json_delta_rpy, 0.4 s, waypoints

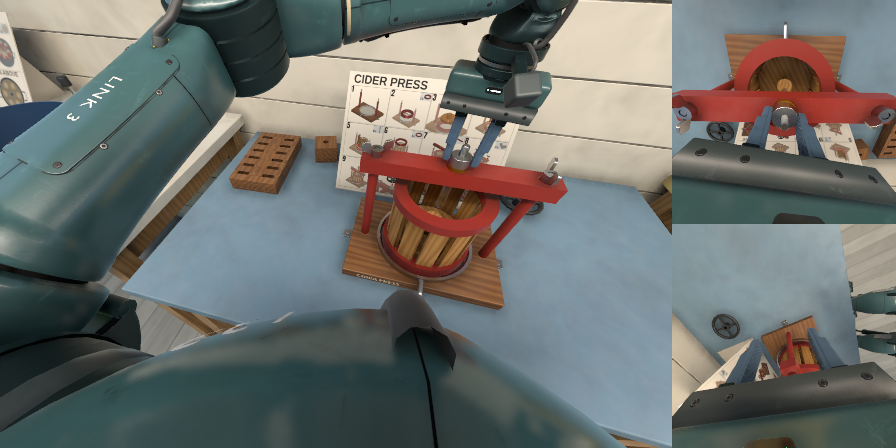R 441 -357 1037, 0 1 -100, -98 19 0, 64. L 479 -95 985, 1 -1 -100, 22 98 0, 33. Base. Head 14 51. Camera 103 19 1220, 61 16 -77, 25 -97 0

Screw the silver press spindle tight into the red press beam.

{"right": {"position": {"x": 0.1, "y": 0.0, "z": -0.1}, "rotation": {"roll": -0.1, "pitch": -0.5, "yaw": -0.2}}, "left": {"position": {"x": -1.2, "y": 1.2, "z": -1.5}, "rotation": {"roll": 0.7, "pitch": 0.3, "yaw": -16.2}, "grip": 0.01}, "base": {"forward": -0.1, "left": 0.1, "turn_left": 0.0}, "head": {"pan": -0.1, "tilt": 0.0}}
